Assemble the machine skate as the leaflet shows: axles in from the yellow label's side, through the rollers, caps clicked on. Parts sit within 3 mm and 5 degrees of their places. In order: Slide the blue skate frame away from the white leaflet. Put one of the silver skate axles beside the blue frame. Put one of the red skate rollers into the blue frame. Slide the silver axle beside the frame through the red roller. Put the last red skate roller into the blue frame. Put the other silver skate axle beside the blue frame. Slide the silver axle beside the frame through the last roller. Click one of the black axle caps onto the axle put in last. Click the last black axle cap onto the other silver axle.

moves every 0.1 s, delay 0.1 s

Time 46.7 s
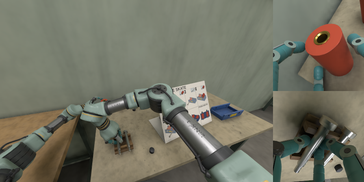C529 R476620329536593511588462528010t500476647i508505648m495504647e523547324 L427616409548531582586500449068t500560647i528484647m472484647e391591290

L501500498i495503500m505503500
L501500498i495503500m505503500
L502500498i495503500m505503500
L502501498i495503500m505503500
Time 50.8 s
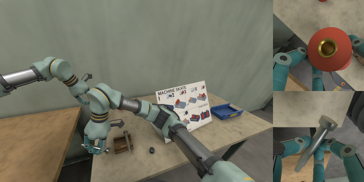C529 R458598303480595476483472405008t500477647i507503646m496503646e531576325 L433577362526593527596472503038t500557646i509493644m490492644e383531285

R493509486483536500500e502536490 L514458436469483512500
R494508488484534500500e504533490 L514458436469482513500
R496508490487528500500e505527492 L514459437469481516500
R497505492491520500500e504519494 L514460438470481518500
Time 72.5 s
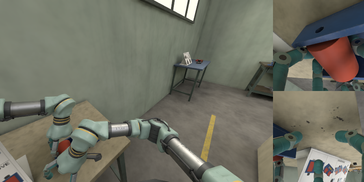C529 R428615290447582481486470406063t500461647i535520647m466520646e523588320 L406616311482591462562541567039t500558646i511493645m491493643e377539281

Rt500497500
hold
R499499501t500497500
R498499502
R497499503t500497501
R496499503
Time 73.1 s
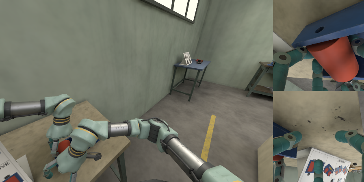C529 R427615291447582481486470406063t500461646i535520647m466520646e523587320 L406616311482591462562541567039t500558646i511493645m491493643e377539281

R496499503t500496501
R496499504
R496499504t500497500
R496499503
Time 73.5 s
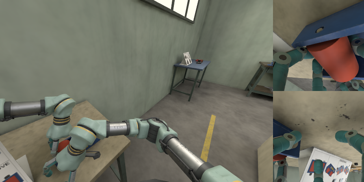C529 R426615292447583481486470406064t500460647i535520647m466520646e522587320 L406616311482591462562541567039t500558646i511493645m491493643e377539281

R496499503
R497499503
R496499504
R496499504
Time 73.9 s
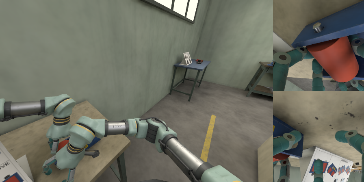C529 R424615293447583481486470406064t500460647i535520647m466520646e521587320 L406616311482591462562541567039t500558646i511493645m491493643e377539281

hold
hold
hold
R501498499 L501497500t500490500i497505498m500503500
R503498497 L502493501t500499500i500501500m500501500
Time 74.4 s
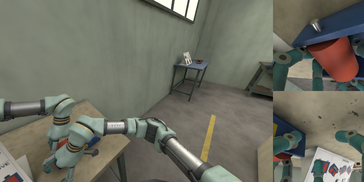C529 R423615294447583481486470406064t500460646i535520647m466520646e520586319 L406616311482591462562541567039t500558646i511493645m491493643e377539281

R506497495 L505486503t500501500i501499500m499500500
R509495492 L507477506t500502500i503499500m497499500
R511492490t500501500 L509469507t500502500i504499500m496498500
R511489490t500502500 L509466507t500506500i510495500m489494501
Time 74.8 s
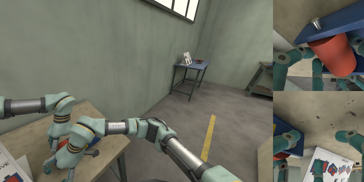C529 R425615293447582481486470406065t500458647i535520647m466520646e522586320 L407613312482591462563541567043t500561646i513492645m490492643e378536281

R509488491t500502500 L508468506t500512500i524486501m474486502
R507489493 L506473504t500519500i537479502m462480503
R505492495 L504483502t500509501i531482501m467483502
Lt500505500
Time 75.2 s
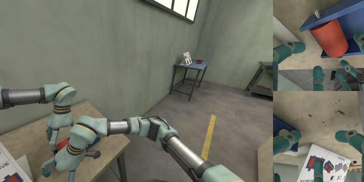C529 R427612290446582482486470406064t500459647i535520647m466520646e522585321 L409602315482591462563540567087t500574646i535479647m466479647e381530282

Lt500498500i508496499
Lt500497500
Lt500494500
L501496499t500493500
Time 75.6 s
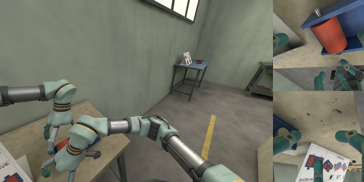C529 R428611290447582481486470406064t500459647i535520647m466520646e522584321 L410600315482591462563541567117t500576647i554469647m446469647e381529282

L501484499t500493500
L501468499t500493500
L502449499t500493500
L502436498
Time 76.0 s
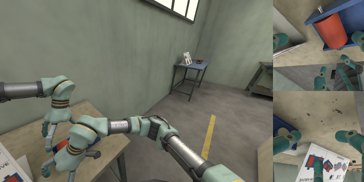C529 R428611290447582481486470406064t500459647i535520647m466520646e523584321 L410594315482591462563541567111t500566647i554469647m446469647e382526281

L502429498
L501427499
L502428499
L502432499
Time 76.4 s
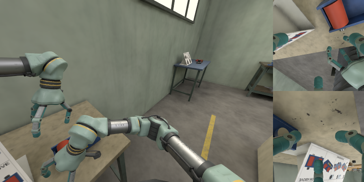C529 R428611290447582481486470406064t500459647i535520647m466520646e523584321 L410567316482591462563540567109t500563647i554469647m446469647e389508275

L502444498
L501458498m499500500
L501476499
hold
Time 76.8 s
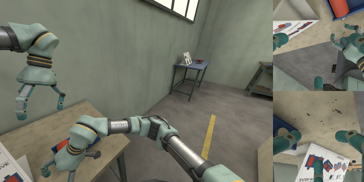C529 R428611290447582481486470406064t500459647i535520647m466520646e522584321 L410551315482591462563540567109t500563647i554469647m446469647e395498272

hold
L501499499
hold
R501498499
B497505507
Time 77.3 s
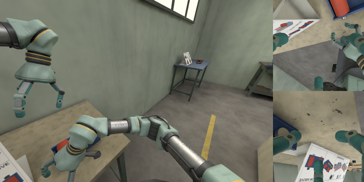C529 R428611290447582481486470406064t500459647i535520647m466520646e522584321 L410550315482591462563541567109t500563647i554469647m446469647e397497271

B492515519
B485526533
B479536546
B473544558
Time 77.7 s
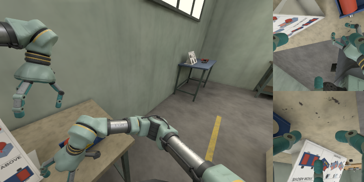C529 R427610289446582481487469406064t500459647i535520647m466520646e519584319 L409550315481590461562542566109t500563647i554469647m446469647e394496269

B469550566
B467553572
B465555575
B465556575
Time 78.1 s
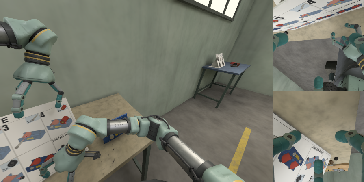C529 R428611289447583481486470406064t500459647i535520647m466520646e523584320 L410550315482591462563540567109t500563647i554469647m446469647e397496270

B466554572
B469550567
B472544559
B478537549
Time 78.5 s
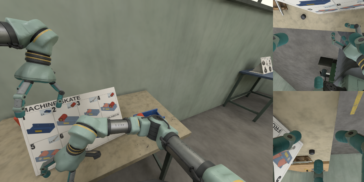C529 R428611290447583481486470406064t500459647i535520647m466520646e524584321 L410550315482591462563540567109t500563647i554469647m446469647e398497271

B484527537
B490517523
B496508510
L504498501 B501507508
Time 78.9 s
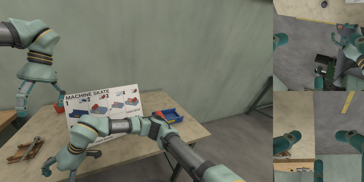C529 R429611291447583482486470406064t500460647i535520647m466520646e525585322 L411550316482591462563540567109t500563647i554469647m446469647e400497273

B503514516
B504525529
B505535541
B505544551
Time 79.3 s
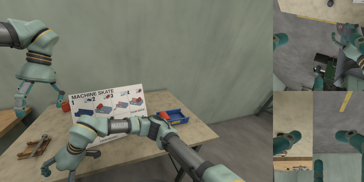C529 R426610290446582481487469406064t500459647i535520647m466520646e519584320 L409549315481590461562542566109t500563647i554469647m446469647e394497270

B505551558
B506556564
B506558568
B506559570
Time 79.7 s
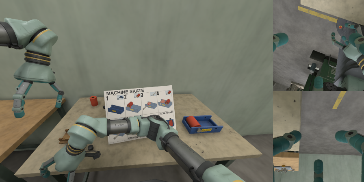C529 R427611290447582481486470406064t500459647i535520647m466520646e522584320 L410550315482591462563541567109t500563647i554469647m446469647e397497271

B506559569
B506557566
B506552561
B505546554
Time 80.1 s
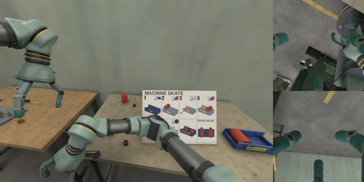C529 R428611289447583481486470406064t500459647i535520647m466520646e523584320 L410550315482591462563540567109t500563647i554469647m446469647e397496270

B504539545
B504530534
B503519523
B501509511
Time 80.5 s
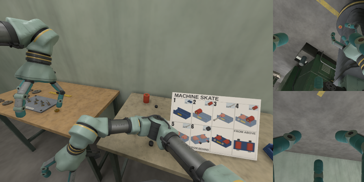C529 R429611290447583481486470406064t500459647i535520647m466520646e524584321 L411550315482591462563540567109t500563647i554469647m446469647e399496271

hold
hold
hold
hold
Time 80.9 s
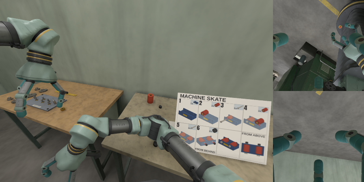C529 R428610290446582481486470406064t500459647i535520647m466520646e523584321 L411550315482591462562541567109t500563647i554469647m446469647e397496271

hold
hold
hold
hold
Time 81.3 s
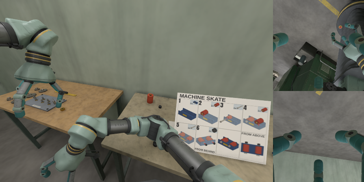C529 R428611290447583481486470406064t500459647i535520647m466520646e523584321 L410550315482591462563540567109t500563647i554469647m446469647e397497271

hold
hold
hold
R506494513505498498500t500498500i502501500m498501500
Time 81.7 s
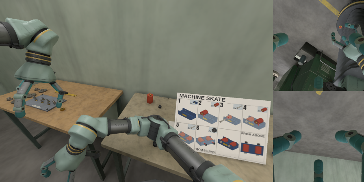C529 R428611290447582481486470406064t500459647i535520647m466520646e522584321 L410550315482591462563541567109t500563647i554469647m446469647e397497271

R511488528510496495500t500490500i509506500m490506500
R518481546516493491500t500482500i516510500m483510500
R522478556519491489500t500482500i517510500m483510500
R525476563522490487500
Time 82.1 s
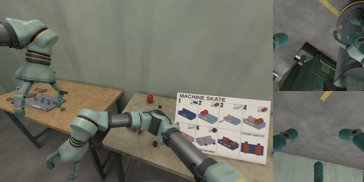C529 R431608298451587487489480403084t500450647i543525647m457525647e524576324 L410550315482591462563541567109t500563647i554469647m446469647e397497271

R527476565523490487500
R530477565522490486500
R532478564521490485500
R535481563521490484500
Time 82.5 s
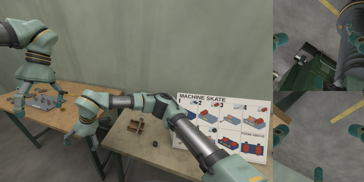C529 R440600321466594507501507400108t500439647i554531647m446531647e529556327 L410550315482591462563541567109t500563647i554469647m446469647e397497271

R537483562520489483500
R540486561519489483500
R542488561518490482500
R544490560517490481500
